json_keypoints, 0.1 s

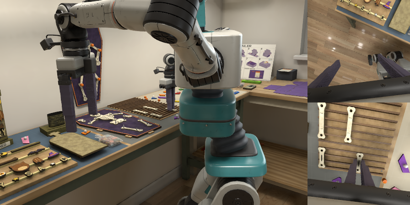R 236 -457 24, 0 0 -100, -51 -86 0, 13. L 360 362 237, 0 0 -100, 0 -100 0, 128. Base. Camera 31 1057 478, 19 -95 -27, -98 -18 -4
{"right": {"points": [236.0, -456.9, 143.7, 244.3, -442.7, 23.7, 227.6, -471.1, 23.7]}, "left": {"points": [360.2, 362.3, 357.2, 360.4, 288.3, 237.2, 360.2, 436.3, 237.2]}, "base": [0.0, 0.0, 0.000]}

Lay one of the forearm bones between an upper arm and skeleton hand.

{"right": {"points": [237.0, -457.2, 157.7, 244.0, -445.2, 37.7, 229.9, -469.2, 37.7]}, "base": [0.1, 0.0, 0.000]}
